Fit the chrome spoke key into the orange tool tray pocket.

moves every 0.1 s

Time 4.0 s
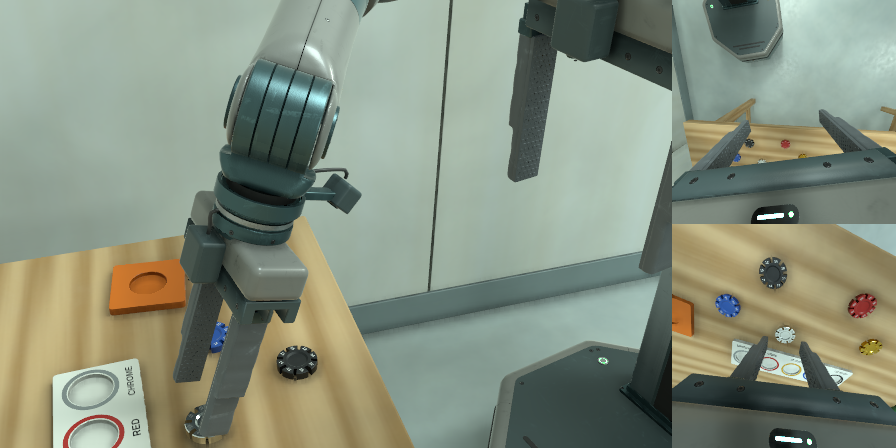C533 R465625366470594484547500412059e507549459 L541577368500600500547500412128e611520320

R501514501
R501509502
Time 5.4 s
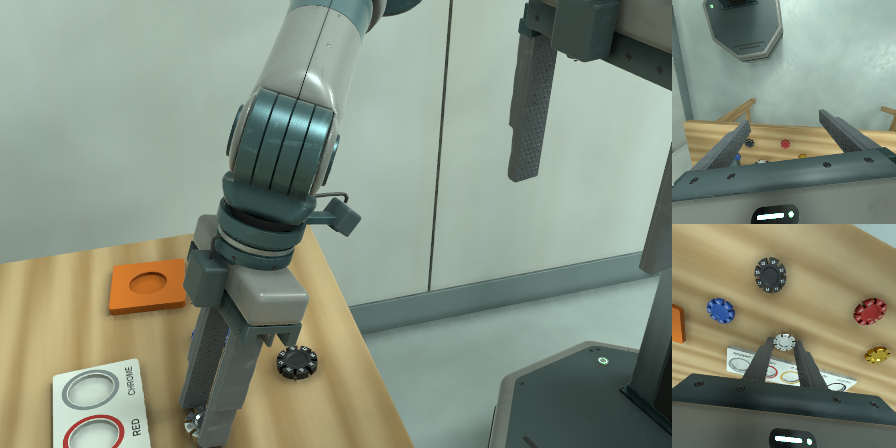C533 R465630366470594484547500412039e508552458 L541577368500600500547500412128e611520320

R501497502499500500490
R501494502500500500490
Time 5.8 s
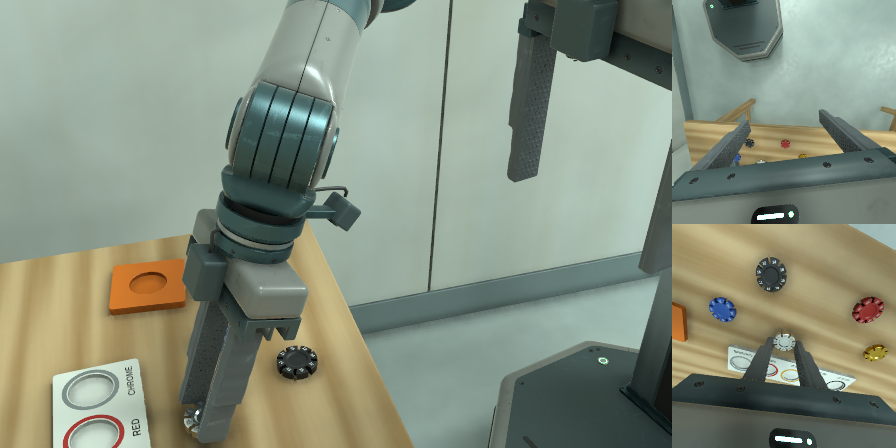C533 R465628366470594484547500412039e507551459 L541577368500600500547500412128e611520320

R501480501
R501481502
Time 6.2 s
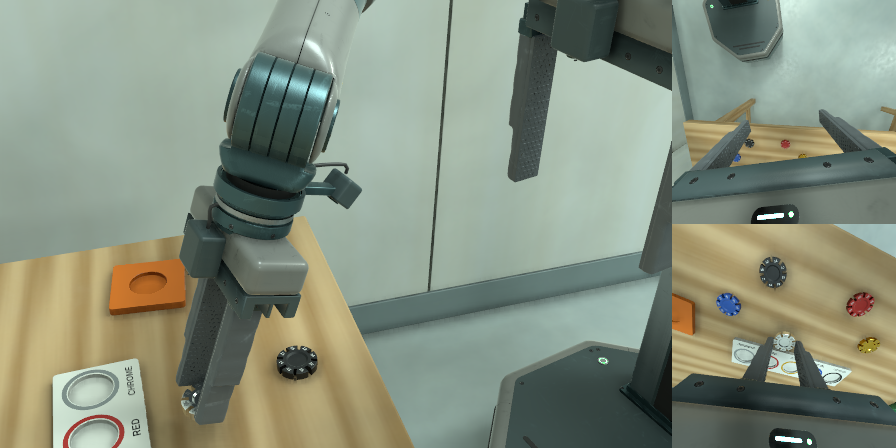C533 R465622366470594484547500412039e507548459 L541577368500600500547500412128e611520320

hold
hold
hold
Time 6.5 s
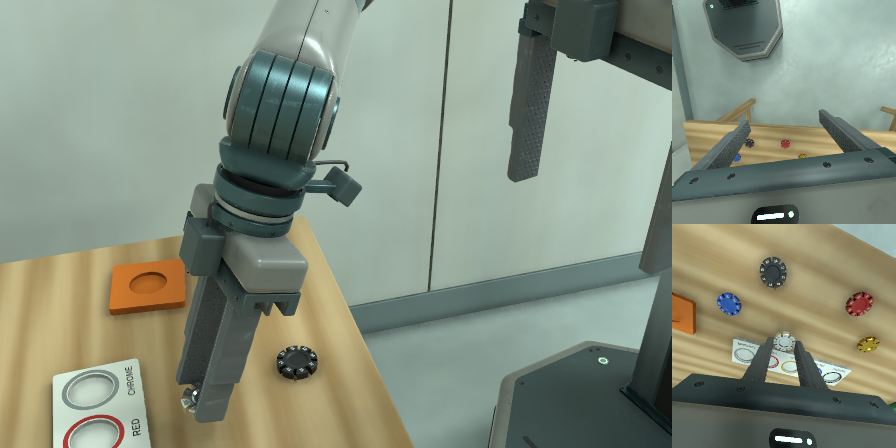C533 R465622366470594484547500412039e507547459 L541577368500600500547500412128e611520320

R498495507
R495492513
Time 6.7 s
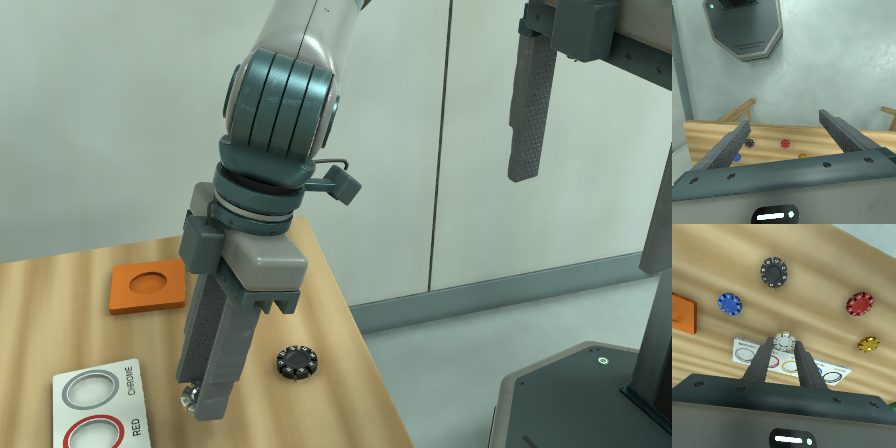C533 R465622367470594484547500412039e506547460 L541577367500600500547500412128e611520320

R489489525
R484488537
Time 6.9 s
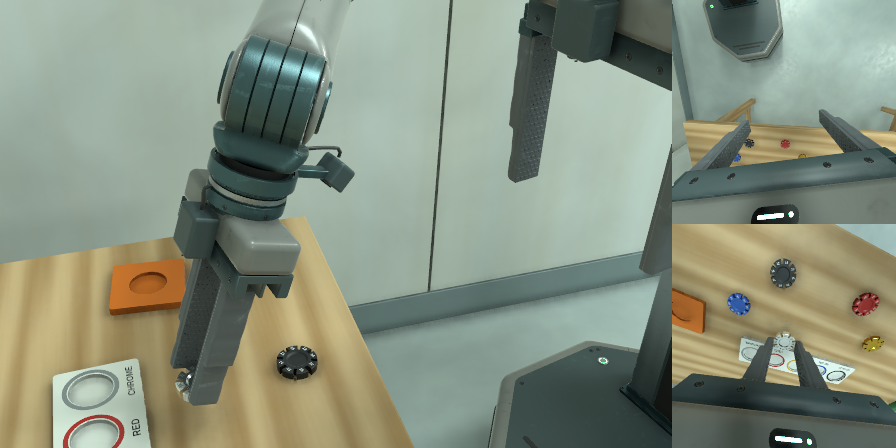C533 R463620370470594484547500412039e504546463 L541577367500600500547500412128e611520320

R479489547
R476491554
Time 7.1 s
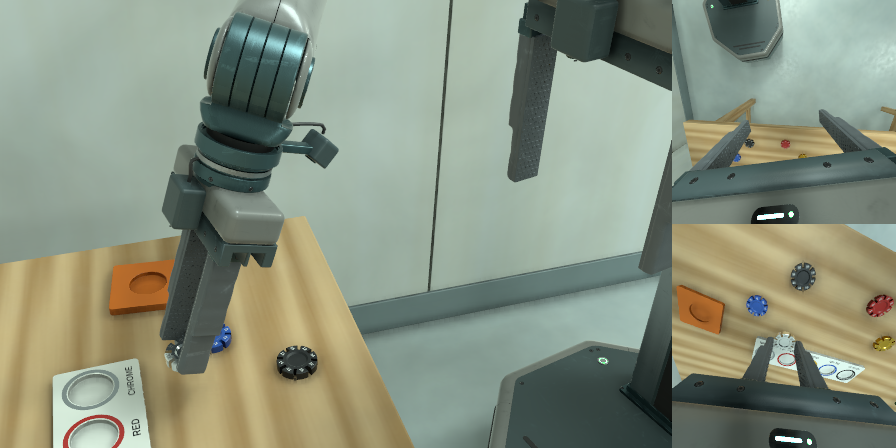C533 R459618378469594483547500412039e499544471 L541577368500600500547500412128e611520321

R475494558
R474496559
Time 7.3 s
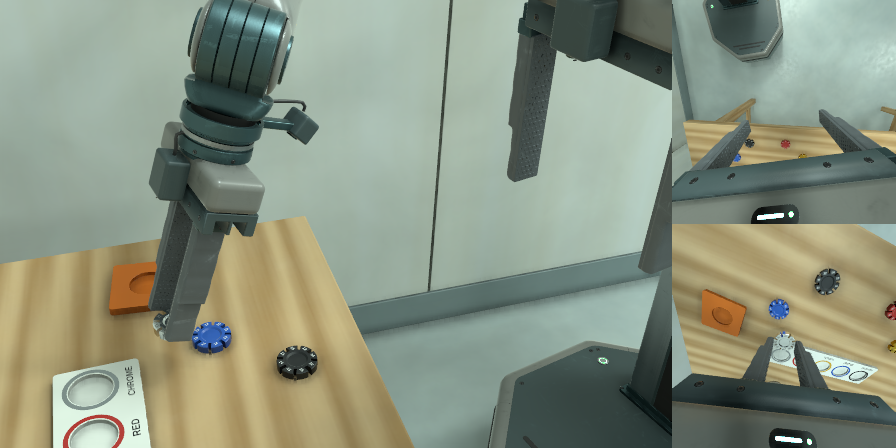C533 R455617388470594483547500412039e494543480 L541577368500600500547500412128e611520320

R474500559
R474503557
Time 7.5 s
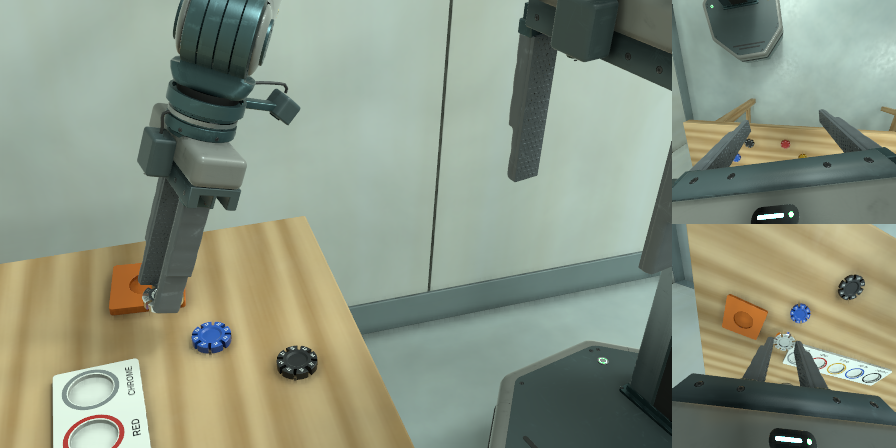C533 R450618398470594483547500412039e490543490 L541577368500600500547500412128e611520320

R477507553
R480511547
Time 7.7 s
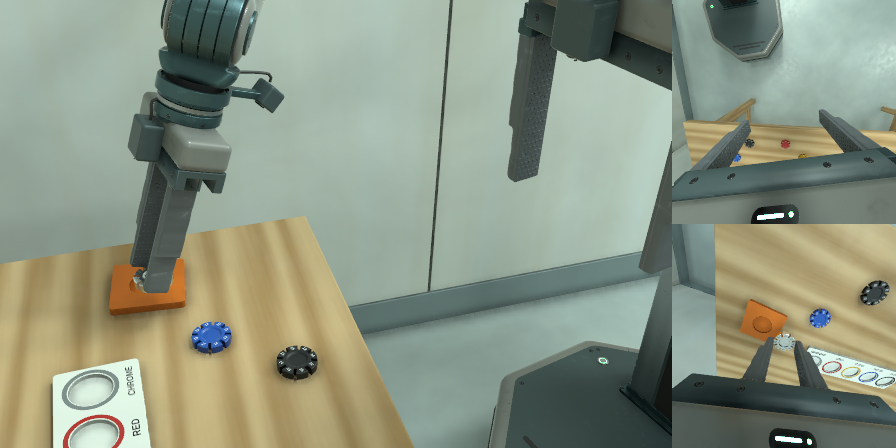C533 R446619407470594484547500412039e487543498 L541577368500600500547500412128e611520320

R484514537
R488516528
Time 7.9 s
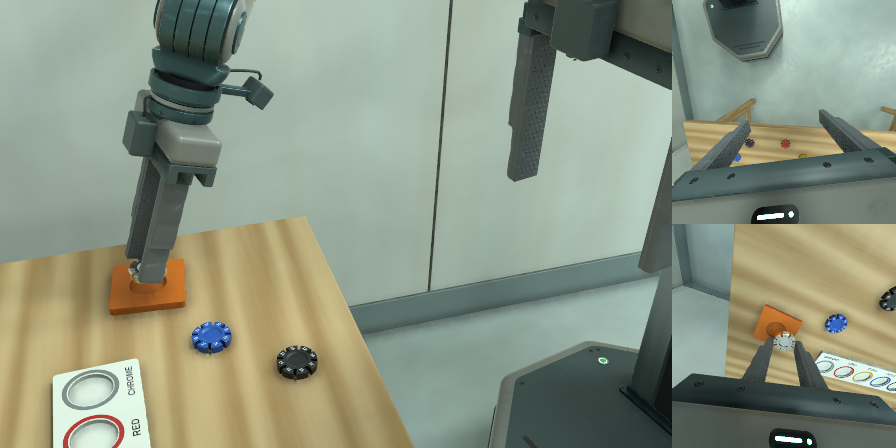C533 R443622413470594484547500412039e486544504 L541577368500600500547500412128e611521320

R493515517
R497512509
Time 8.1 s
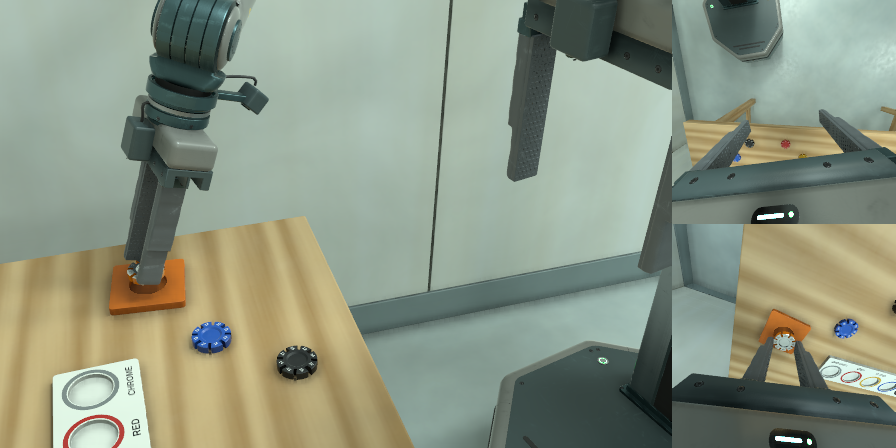C533 R442625415470594484547500412039e486546507 L541577368500600500547500412128e611520320

R499507504
hold
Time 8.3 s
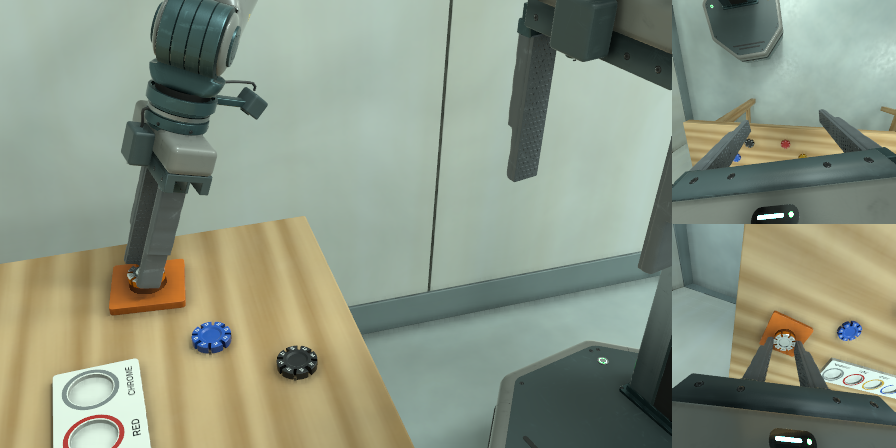C533 R442626416470594484547500412039e486547508 L541577368500600500547500412128e611520320

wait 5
R501498500
hold
R501498500
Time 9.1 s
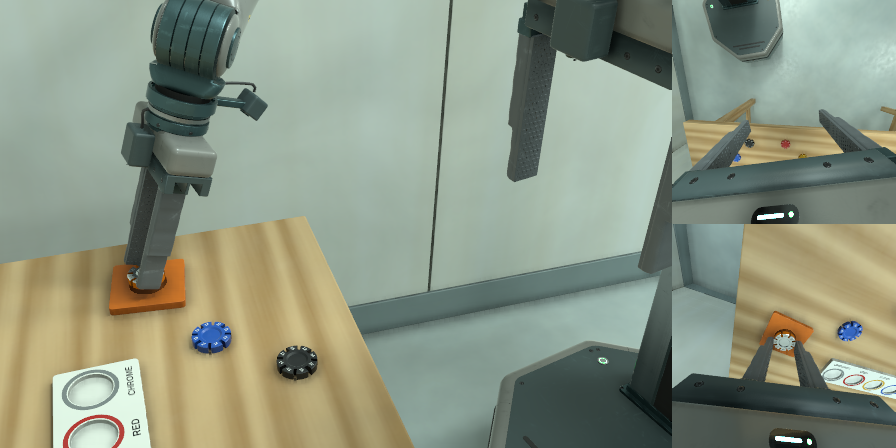C533 R442626416470594484547500412039e486547508 L541577368500600500547500412128e611520320

R501499500
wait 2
R501500501
